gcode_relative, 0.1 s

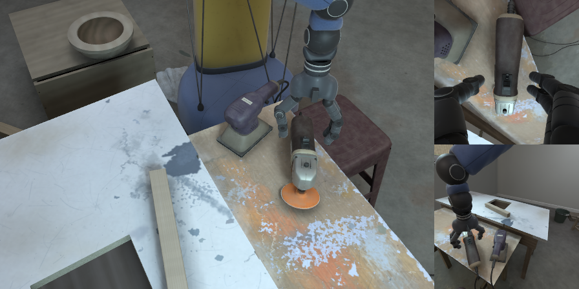R 765 -36 110, 20 -7 -98, 33 95 0, 89, tips 0 -57 177, 15 55 178, -15 55 178. Camera 1474 -424 997, -62 14 -77, 22 98 0

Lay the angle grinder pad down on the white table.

G91 G1 X3.2 Y-1.0 Z-11.4 A0.0 B0.0 C0.0 S90.1
